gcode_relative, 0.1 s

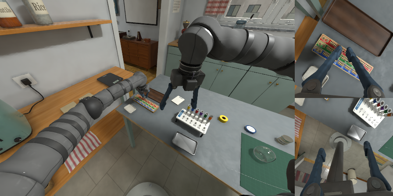R 388 -150 321, 0 0 -100, 0 -100 0, 124. L 751 -13 68, 38 -13 -91, -31 -95 0, 14. Camera 103 -4 633, 74 -4 -68, -5 -100 0

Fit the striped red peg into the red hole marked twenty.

T2 G91 G1 X0.1 Y0.0 Z-2.4
